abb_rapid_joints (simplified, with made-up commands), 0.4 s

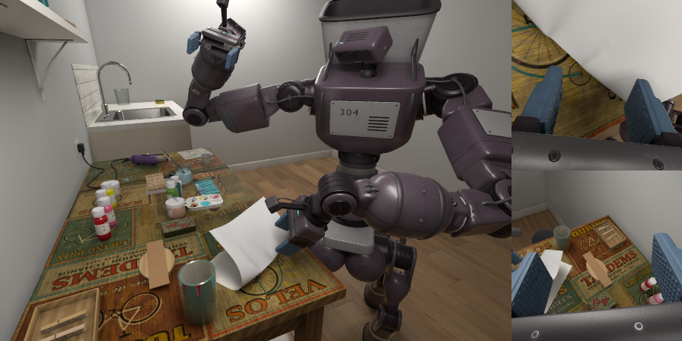R joints 25 79 58 142 -104 85 20, 495 -374 488, 94 10 -33, 22 -91 35, 94. L joints 79 27 -54 92 -103 65 4, 628 -131 82, -8 -63 -78, -89 -31 35, 60. Torso joints 137. Camera 1144 13 450, -86 -36 -35, -38 93 -2
T_ROB_R: MoveAbsJ [25.5,78.5,57.6,142.4,-104.5,85.5,19.6], v10, fine, tool0;
T_ROB_R: g_MoveTo 94.0;
T_ROB_L: MoveAbsJ [79.3,27.1,-54.1,91.6,-103.3,65.1,3.9], v10, fine, tool0;
T_ROB_L: g_MoveTo 59.6;
Set_torso [137.2];

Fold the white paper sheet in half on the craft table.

T_ROB_R: MoveAbsJ [25.5,78.5,57.6,142.4,-104.4,85.5,19.6], v10, fine, tool0;
T_ROB_L: MoveAbsJ [83.8,26.6,-59.4,91.2,-101.1,70.3,-17.6], v60, fine, tool0;
